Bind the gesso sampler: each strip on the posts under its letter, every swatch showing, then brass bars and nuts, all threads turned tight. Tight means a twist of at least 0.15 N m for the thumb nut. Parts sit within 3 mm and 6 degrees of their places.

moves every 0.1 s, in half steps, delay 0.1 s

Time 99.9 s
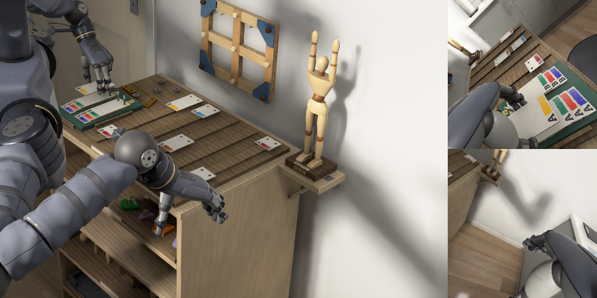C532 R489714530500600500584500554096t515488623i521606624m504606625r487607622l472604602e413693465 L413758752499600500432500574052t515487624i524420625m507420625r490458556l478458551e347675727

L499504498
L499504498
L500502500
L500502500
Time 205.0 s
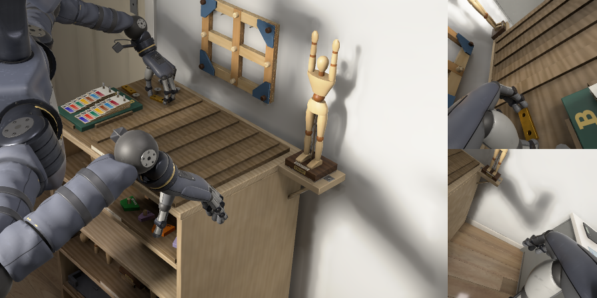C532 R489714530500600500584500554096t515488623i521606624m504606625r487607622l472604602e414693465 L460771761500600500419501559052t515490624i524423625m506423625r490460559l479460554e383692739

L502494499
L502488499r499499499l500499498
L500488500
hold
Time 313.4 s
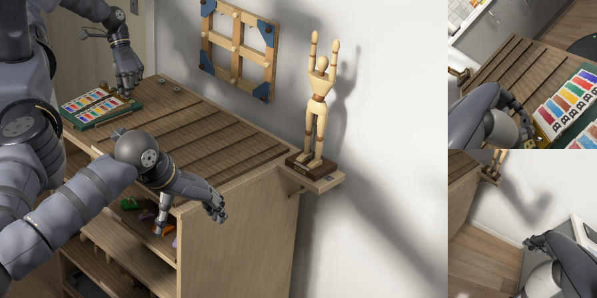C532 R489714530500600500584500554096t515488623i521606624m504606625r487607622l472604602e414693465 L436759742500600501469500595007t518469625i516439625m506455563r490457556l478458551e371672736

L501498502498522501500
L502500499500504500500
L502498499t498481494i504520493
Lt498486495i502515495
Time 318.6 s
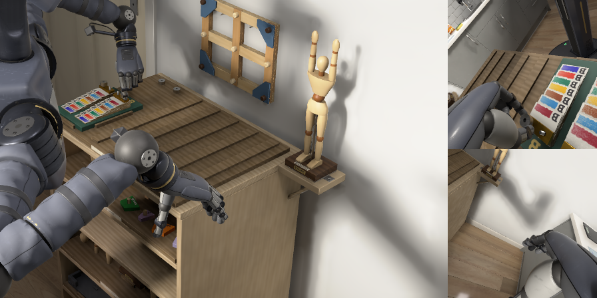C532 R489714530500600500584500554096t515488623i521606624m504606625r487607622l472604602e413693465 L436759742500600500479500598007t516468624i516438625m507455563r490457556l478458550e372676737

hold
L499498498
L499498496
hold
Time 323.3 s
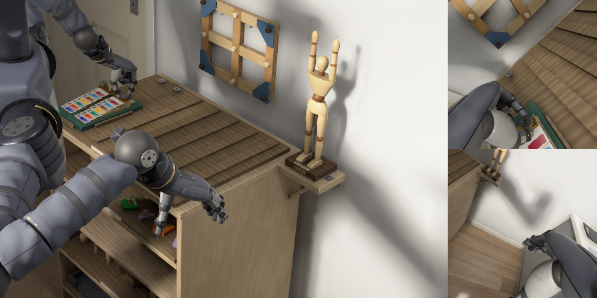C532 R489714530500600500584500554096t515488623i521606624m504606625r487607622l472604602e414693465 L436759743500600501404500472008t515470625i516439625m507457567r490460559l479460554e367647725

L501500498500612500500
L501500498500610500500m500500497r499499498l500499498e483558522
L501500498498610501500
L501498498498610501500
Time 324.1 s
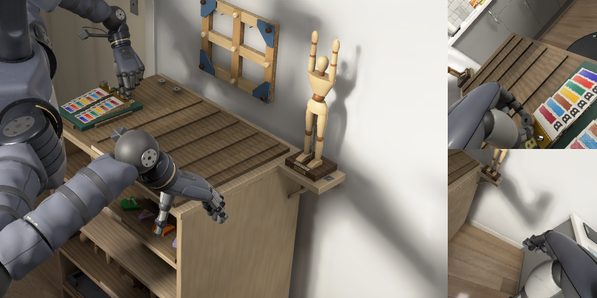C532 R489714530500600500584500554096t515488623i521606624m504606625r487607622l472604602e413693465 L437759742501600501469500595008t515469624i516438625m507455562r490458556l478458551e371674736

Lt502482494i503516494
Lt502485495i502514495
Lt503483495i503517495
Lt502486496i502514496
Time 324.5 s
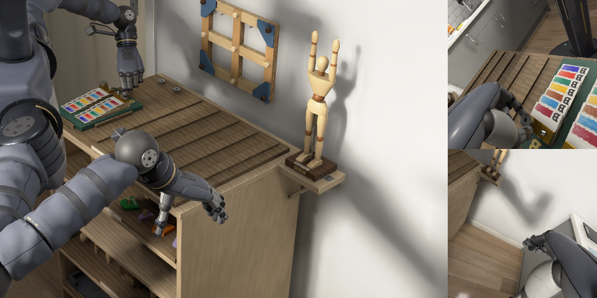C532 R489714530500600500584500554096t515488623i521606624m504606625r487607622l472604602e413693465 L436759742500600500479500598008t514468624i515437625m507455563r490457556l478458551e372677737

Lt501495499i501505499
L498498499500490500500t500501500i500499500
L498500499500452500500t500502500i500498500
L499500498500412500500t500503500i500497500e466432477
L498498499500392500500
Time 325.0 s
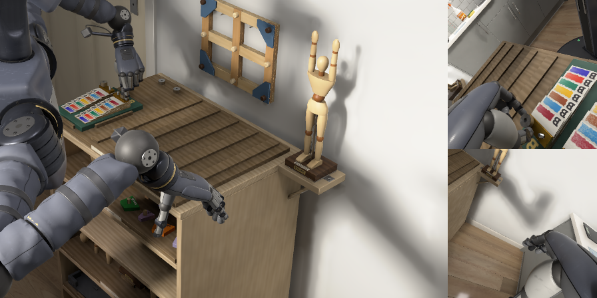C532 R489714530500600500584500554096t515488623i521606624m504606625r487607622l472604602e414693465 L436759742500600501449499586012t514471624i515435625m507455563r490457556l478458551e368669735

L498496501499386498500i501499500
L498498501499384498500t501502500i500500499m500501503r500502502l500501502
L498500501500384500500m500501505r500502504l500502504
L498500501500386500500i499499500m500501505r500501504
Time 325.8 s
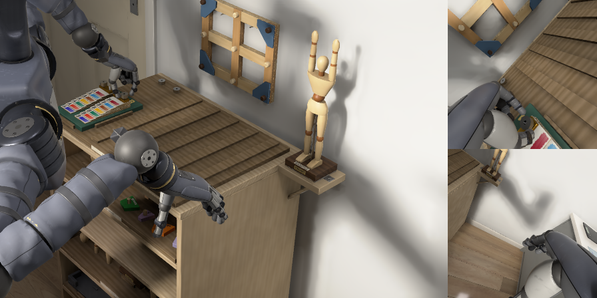C532 R489714530500600500584500554096t515488623i521606624m504606625r487607622l472604602e414693465 L436759742500600499421500439014t515474624i515432625m506457572r490460564l479461558e370645726

L498502501502390499500m500500502r500500502l500500501e547518524
L496502501502390501500
L496502499501398502500
L498500499499436502500m500499501r500500501l501500501e511550524
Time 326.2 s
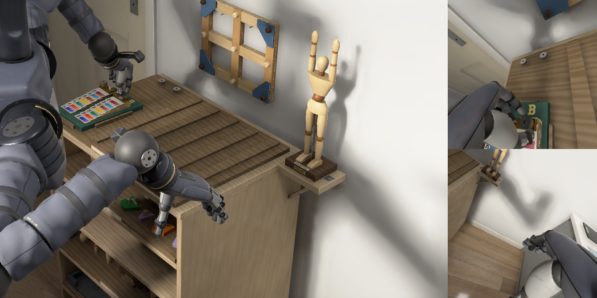C532 R489714530500600500584500554096t515488623i521606624m504606625r487607622l472604602e413693465 L436759742500600500490500400014t515474624i515432625m506457573r490460565l478461559e378654732

hold
L500500500500496500500
L502498499
hold
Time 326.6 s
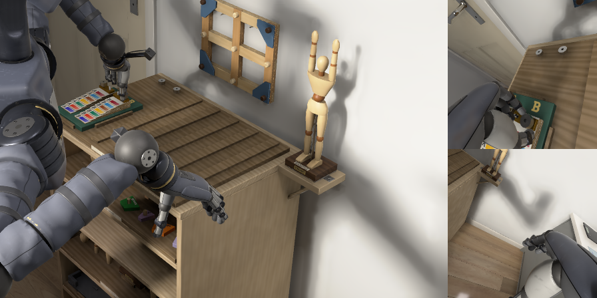C532 R489714529500600500584500554096t515488623i521606624m504606625r487607622l472604602e414693465 L435759742500600500501500400015t515474624i515433625m506456574r490460566l479461560e378656733

Lt500496500i500504500
Lt500495500
L500500500500502500500t500495500i500505500
Lt500501500i500505500
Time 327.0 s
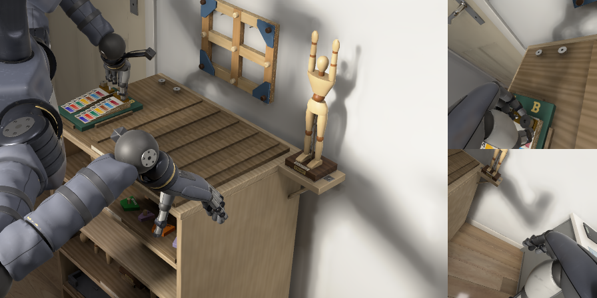C532 R489714530500600500584500554096t515488623i521606624m504606625r487607622l472604602e414693465 L436759742500600500500500400010t515471625i515436625m506456574r490460566l479461560e378656733

L500500500502502499500t500499500i500501500
Lt501491498i501508498m500500499r500500499l500500499
L500500500500510500500t502483495i502514495m500500497r500500497l500500497
L501500502500548500500t502479493i503519493
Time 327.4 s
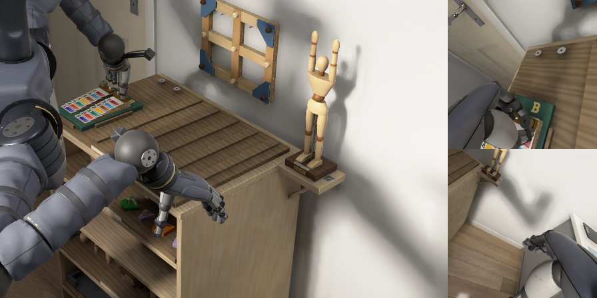C532 R489714530500600500584500554096t515488623i521606624m504606625r487607622l472604602e414693465 L436759742500600500496500400008t515470624i515438625m507456573r490460565l479461558e378655732

L503500503500588500500i503518493m500500497r500500497l501500497
L502498501500606500500t502479493i503518493m500500497r500500497e475442466
L502498501500610500500m500500497r500500497l501499498
L502498501500612500500m500500497r500500497l500500498
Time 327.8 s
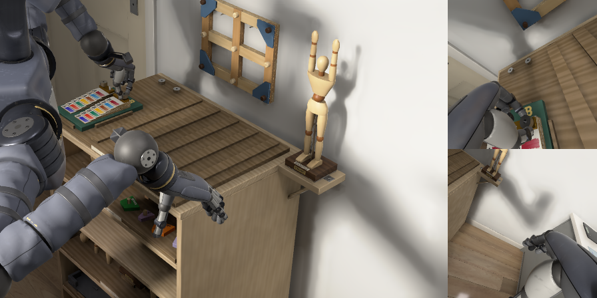C532 R489714530500600500584500554096t515488623i521606624m504606625r487607622l472604602e414693465 L436759742500600500431500428007t515470624i516439625m507456569r490460561l479461555e373645726

L502498499499612498500i503517494m500500497r500500497l500500498
L502500499500610500500
L502500499500610500500m500500497r500499498l500499498
L502500499498610501500
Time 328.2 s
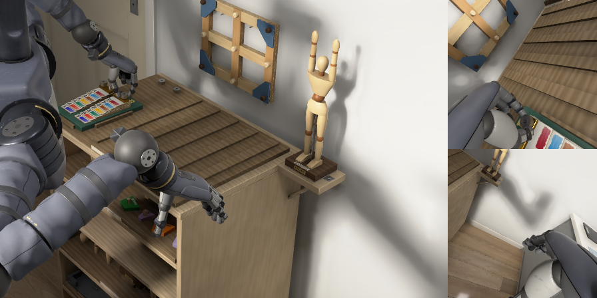C532 R489714530500600500584500554096t515488623i521606624m504606625r487607622l472604602e414693465 L436759742500600501400500503007t515469624i516439625m507456566r490460558l479460553e363652727

L501500498498610501500i503518493m500500497r500499498
L501500498500610500500e518568532
L501500498498610501500m500499499r499499499l500499499
L501500498498610501500
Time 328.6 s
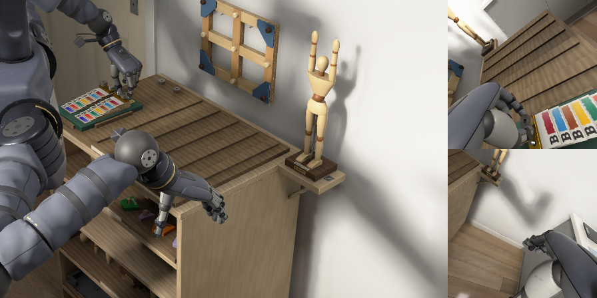C532 R489714530500600500584500554096t515488623i521606624m504606625r487607622l472604602e414693465 L436759742500600501435500576007t516469624i515438625m507456563r490459557l478459552e366666733

L499500498498602501500
L499498498499564502500r500498499
hold
L499500498500502500500
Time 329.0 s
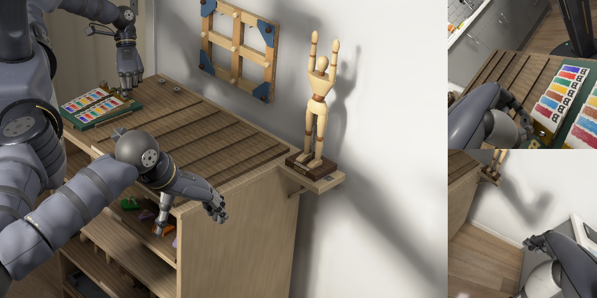C532 R489714530500600500584500554096t515488623i521606624m504606625r487607622l472604602e414693465 L436759742500600500479500598007t516468624i515438625m507455563r490457556l478459551e371677737

hold
hold
Lt500485495i502515495
L499498498500492500500t500495499i501505499
L499498498500454500500t500501500i500499500
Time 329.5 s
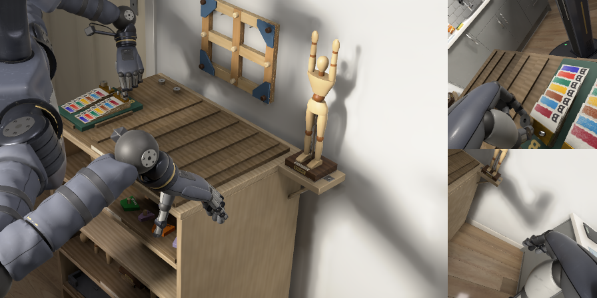C532 R489714530500600500584500554096t515488623i521606624m504606625r487607622l472604602e414693465 L436759742500600500476500597008t516469624i515438625m507455563r490457556l478459551e371676737

L500500500500412500500t500502500i500498500
L500500500500392500500t501502500i500497500
L500498500500388500500t501502500i500497500e459432466
L499498502499388498500i500498500
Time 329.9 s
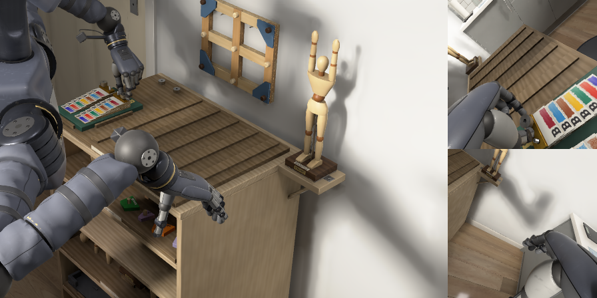C532 R489714530500600500584500554096t515488623i521606624m504606625r487607622l472604602e414693465 L436759742499600500424499565013t515472625i515435625m507455563r490457556l478459551e364661731

L499500502501388498500m500501503r500501502l500501501
L498500501502390499500t500501500m500501504l501502502
L500500500500390500500i500499500m500501507r500502506l501502505
L502498501500390500500r500501504l500500504
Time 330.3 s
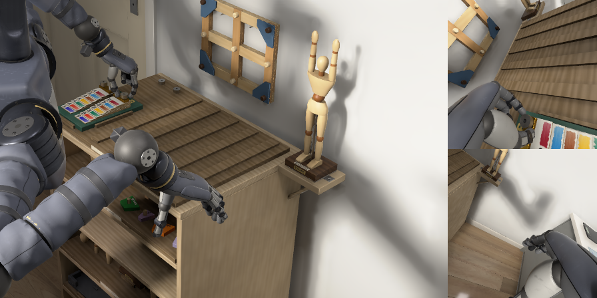C532 R489714530500600500584500554096t515488623i521606624m504606625r487607622l472604602e414693465 L436759742500600500401500487014t516473624i515433625m507456566r490458558l478460553e365648726

L501500502502390499500m499500505l500500503
L499500502502390499500m499501503r500500502l500500502
L499500502502390499500m500500502e552516520
L498502501501390502500t499500500m500500502r500500502l500500502
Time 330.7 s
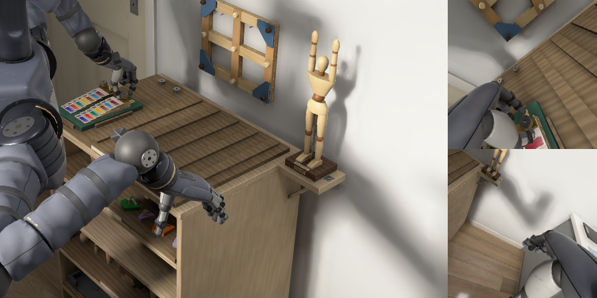C532 R489714530500600500584500554096t515488623i521606624m504606625r487607622l472604602e414693465 L436759742501600500444500417014t516474624i515432625m506457572r490459562l478461557e377646727

L498502501501396502500r500500502
L500500500501436502500r500500502l501500502
L500500500500478500500
Lr500501501
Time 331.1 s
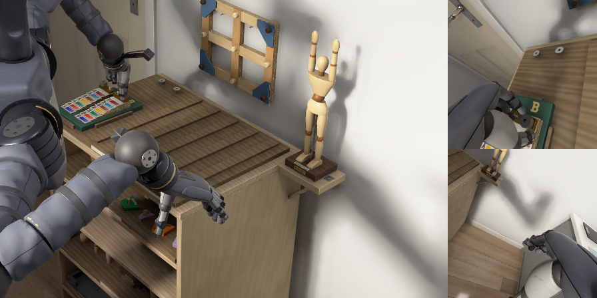C532 R489714530500600500584500554096t515488623i521606624m504606625r487607622l472604602e414693465 L435759742500600500500500400015t515474624i515432625m506457574r490459565l479461559e380655733

Lr500501501
hold
hold
L502502501e506496500
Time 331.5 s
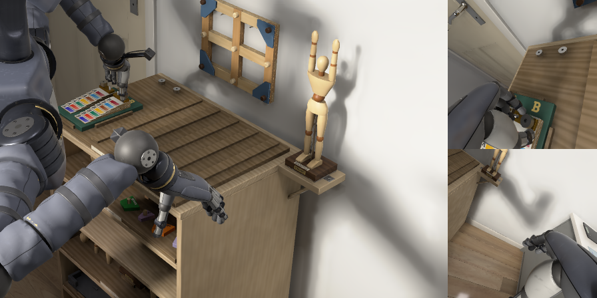C532 R489714530500600500584500554096t515488623i521606624m504606625r487607622l472604602e414693465 L435759742500600500500500400015t515474624i515432625m506457574r490460566l479461559e380655733

Le506498500
hold
hold
hold
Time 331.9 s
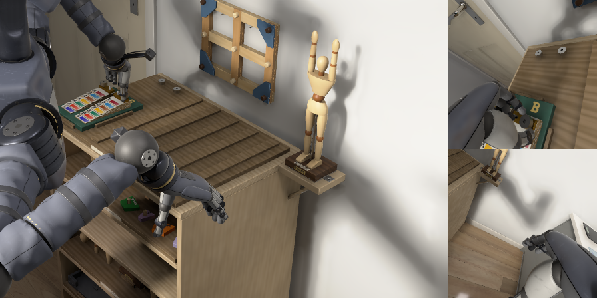C532 R489714530500600500584500554096t515488623i521606624m504606625r487607622l472604602e413693465 L436759742500600500500500400014t515474624i515432625m506457574r490460566l479461559e380655733

Lt500495500i500505500
hold
L500500500500502500500t500495500i500505500
Lt500501500i500505500
L501500502t500495499i500505499
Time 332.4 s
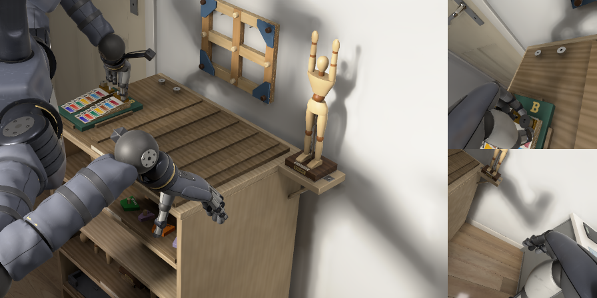C532 R489714530500600500584500554096t515488623i521606624m504606625r487607622l472604602e413693465 L436759742500600500499500400010t515472625i515437626m506457574r490460566l479461559e380655733

L501500502500508500500t501487496i501511496m500500498r500500498l500500498
L502500501500548500500t502479493i503517493m500500497r500500497
L502498501500588500500t502478492i503518493m500500497r500500497l501500497
L502498501500606500500t503478493i503516494m500500497r500500497
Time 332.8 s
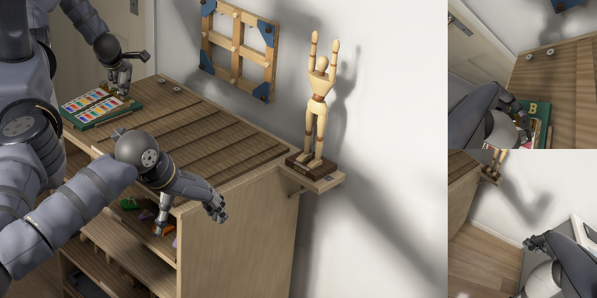C532 R489714530500600500584500554096t515488623i521606624m504606625r487607622l472604602e414693465 L436759742500600500466500406008t514471624i516439625m506457571r490460563l479461557e378648729

L502498501500612500500m500500497r500500497l501499498
L502498501499612498500t503479493m500500497r500500497l500500498
L502498501499612498500t503478493m500500497r500500497l500500498
L501498502500612500500
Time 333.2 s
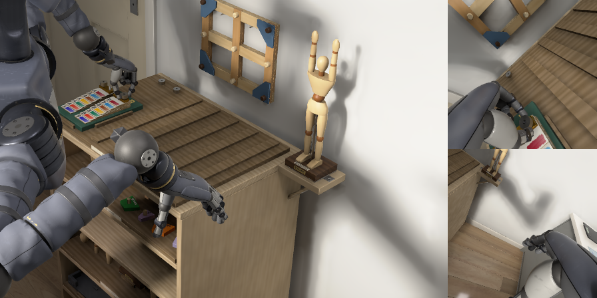C532 R489714530500600500584500554096t515488623i521606624m504606625r487607622l472604602e414693465 L436759742500600500404500472008t515470624i516439625m506456567r490460559l479460554e367647726

L501498502500610500500m500500497r500499498l500499498
L502498499500610500500e473566521
L502498499500612500500i502517494m500500497r499499498l500499498
L502498501500612500500
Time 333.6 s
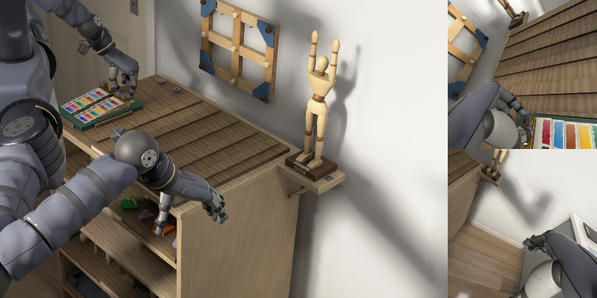C532 R489714530500600500584500554096t515488623i521606624m504606625r487607622l472604602e414693465 L436759742499600500410499543007t515469624i516438625m506456564r490459557l479459552e362660730

L504498501499610498500
L504498499499610498500t502481493i503518493m500499499r500498499l500499499
L502498499498604501500
L502498501498564501500
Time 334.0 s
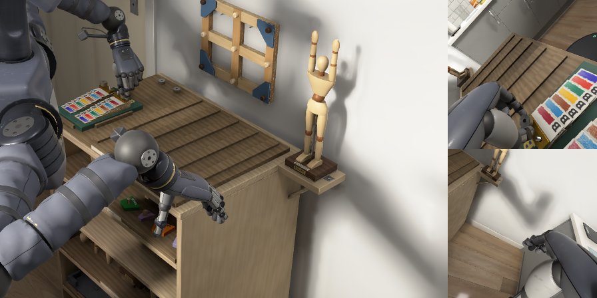C532 R489714530500600500584500554096t515488623i521606624m504606625r487607622l472604602e414693465 L436759742500600500469500595007t516469624i515438625m507456563r490457556l478458551e370675736

L502498499500522500500
L502498499
L502498499
Lt500482494i503519493
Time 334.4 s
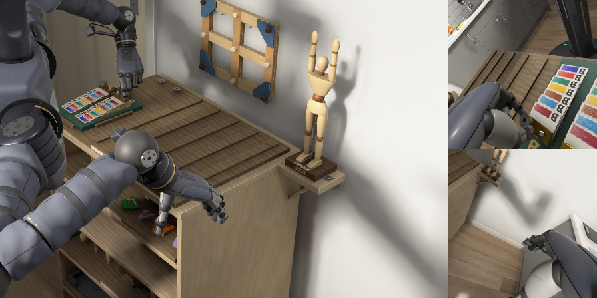C532 R489714530500600500584500554096t515488623i521606624m504606625r487607622l472604602e414693465 L436759742500600500479500598007t516468624i515437625m507455563r490457556l478458551e371678737

hold
L501496498
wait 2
Lt500486496i502514496
L501496498500492500500t500495499i501505499
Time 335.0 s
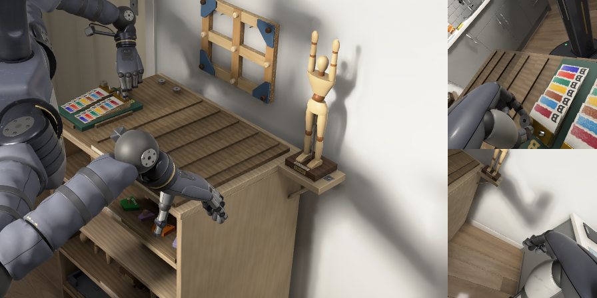C532 R489714530500600500584500554096t515488623i521606624m504606625r487607622l472604602e414693465 L436759742500600500478500598008t516469624i515438625m507455563r490457556l478458551e371678737

L501496498500454500500t500501500i500499500
L502498499500412500500t500501500i500498500
L500498500500394500500t500502500i499496500
L498498501500390500500i500497500e461430466
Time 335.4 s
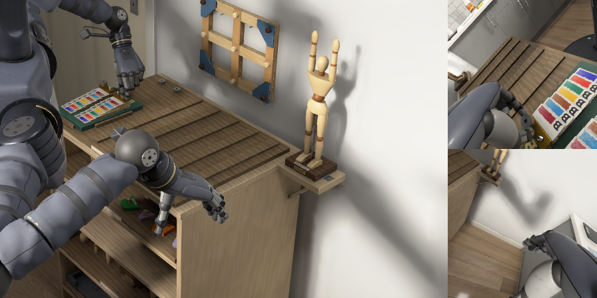C532 R489714530500600500584500554096t515488623i521606624m504606625r487607622l472604602e414693465 L437759742500600500439500579011t515472625i515436625m507455563r490457556l478458551e366666733

L498500501500388500500t501501499
L498500501500388500500
L498500501502388499500t501499499
L498500501502390499500
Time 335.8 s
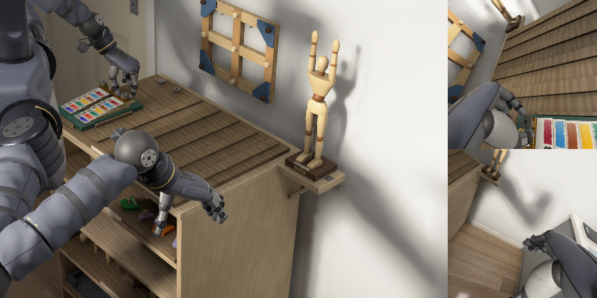C532 R489714530500600500584500554096t515488623i521606624m504606625r487607622l472604602e414693465 L436759742500600499400500507014t516474624i515434625m507455563r490457556l478458551e363651726

L500500500502390499500t500499500
L501500502502390499500m500500501
L499502502500390500500t500500501m500501504r500501502l500501501e567486509
L498502501500398500500
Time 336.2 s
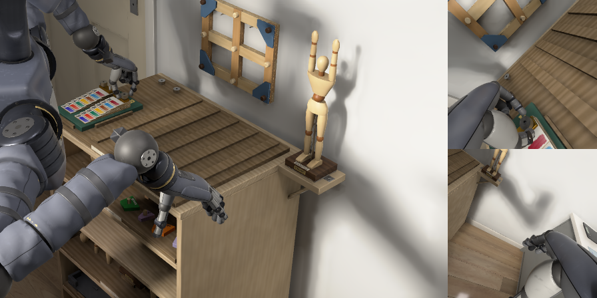C532 R489714530500600500584500554096t515488623i521606624m504606625r487607622l472604602e414693465 L436759742500600500428500431014t515474624i515434625m507455563r490457556l478458551e376644726

L498502499501436502500l500500501
L498500499501478502500i500499500m500500504r500500502l500500501
Lt500501500m500500505r500503504l501502505
Lt499501500m500500505r500501506l501501503
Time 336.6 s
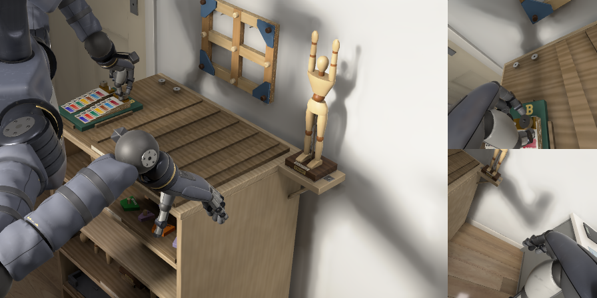C532 R489714530500600500584500554096t515488623i521606624m504606625r487607622l472604602e414693465 L436759742500600500460500409014t516473625i515433625m507457569r490459560l478460554e380645728

Lm500500504
Lr500499503l500500502
L501502502m500500502r500500502
L499502502r500500502
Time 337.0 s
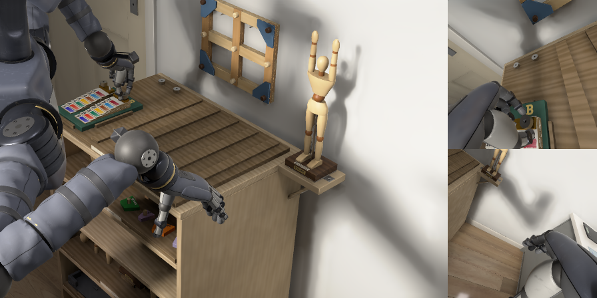C532 R489714530500600500584500554096t515488623i521606624m504606625r487607622l472604602e414693465 L436759742500600500459500409015t515474625i515433625m507457573r490459564l478460556e379646728

Ll500500502
Lr500500501
hold
Ll501500501
Lt500494500i500507500
Li500509500
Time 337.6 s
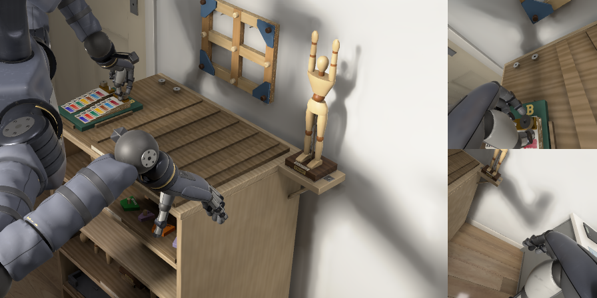C532 R489714530500600500584500554096t515488623i521606624m504606625r487607622l472604602e414693465 L436759742500600500459500409014t515474625i515433625m507457574r490459566l479461559e379646728

Lt500494500i500505500
Lt500497499
L500500500500502500500t501490497i501508497m500500499r500500499l500500499
Lt502483494i503516494m500500497r500500497l500500497
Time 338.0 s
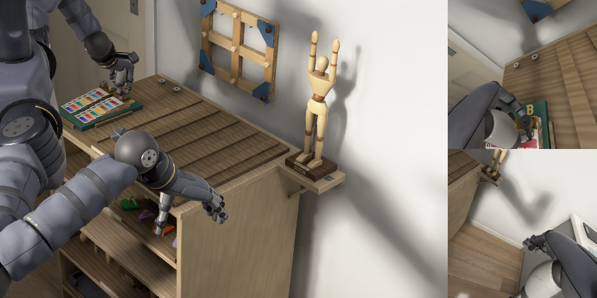C532 R489714530500600500584500554096t515488623i521606624m504606625r487607622l472604602e414693465 L436759742500600500459500409008t515470625i515438626m507457574r490459566l479460559e379646728

L502500501500526500500t502479493i504520493
L505500503501570498500i503519493m500500497r500500497l501500497e473486487
L504498501501600498500m500500497r500500497
L502498499500610500500m500500497r500500497l501499498
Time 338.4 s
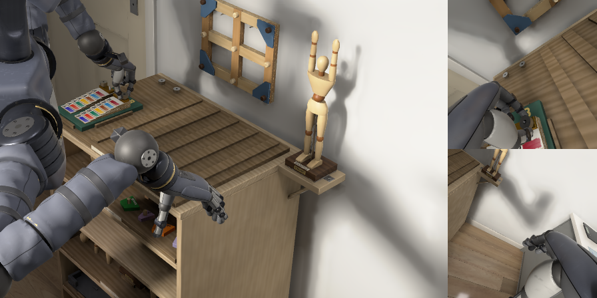C532 R489714529500600500584500554096t515488623i521606624m504606625r487607622l472604602e414693465 L436759742501600500424501435007t514470624i516440625m507457570r490460562l479460556e374644726

L500500500500612500500i503517494m500500497r500500497l500500498
L500500500500612500500
L500500500501610502500t503478493m500500497r500499497l500500498
L502500499501610502500
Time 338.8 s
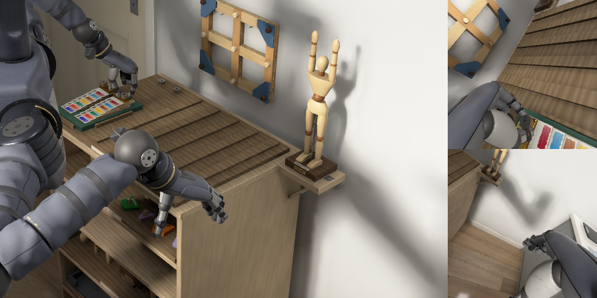C532 R488714530500600500584500554096t515488623i521606624m504606625r487607622l472604602e414693465 L436759742500600500401500513007t515470624i516439625m507456566r490460559l479460553e361655728

L502500499500610500500i503518493m500500497r500499498l500499498
L502500499498610501500
L502500499498612501500m500499498r499499499l500499499
L502500499500612500500
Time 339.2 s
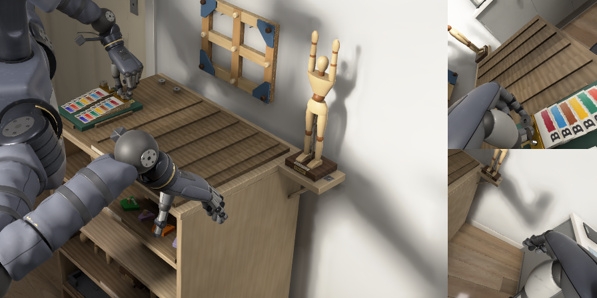C532 R489714530500600500584500554096t515488623i521606624m504606625r487607622l472604602e413693465 L436759742500600500443500582007t516469624i515439625m507456563r490458557l478459551e366670734

L500500500500586500500
L500500500498540501500t500480493r500499499
hold
hold
